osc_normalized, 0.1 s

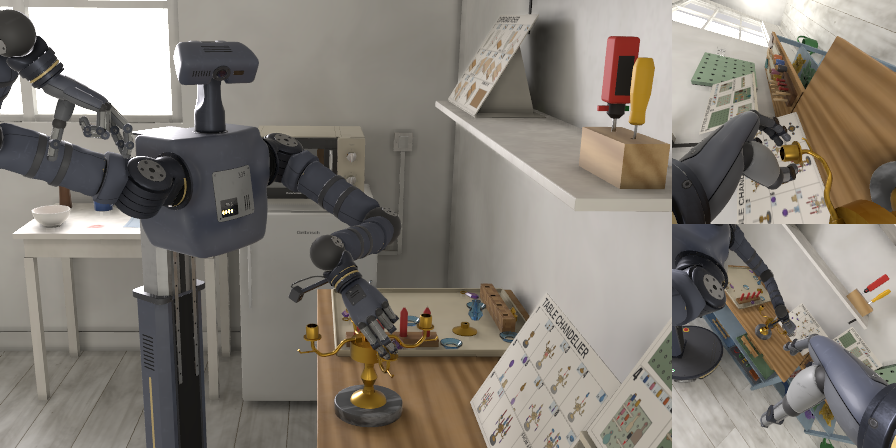R 220 -460 606, 0 0 -100, 50 87 0, 96, tips 15 -12 123, 24 106 124, 6 107 125, -10 40 66, -21 39 60. L 581 -70 207, 45 38 -81, -69 72 -4, 36, tips 15 -21 124, 24 -72 125, 6 -73 125, -10 -41 65, -22 -40 58. Base. Camera 1294 -1252 829, -56 79 -26, 81 58 1

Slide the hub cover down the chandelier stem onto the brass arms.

[0.000, 0.000, 0.000, 0.000, 0.000, 0.000, -1.00, 0.000, 0.000, 0.000, 0.000, 0.000, 0.000, 0.000, 0.000, 0.000, 0.000, 0.000, 0.000, 0.000, 0.000, 0.000, 0.000, -0.001, 0.027, 0.000, 0.000, 0.000, 0.25, 0.000, 0.000, 0.000, 0.000, 0.000, 0.000, 0.000, 0.000, 0.000, 0.000, 0.000, 0.000, 0.000, 0.000, 0.000, 0.000, 0.000, 0.000]
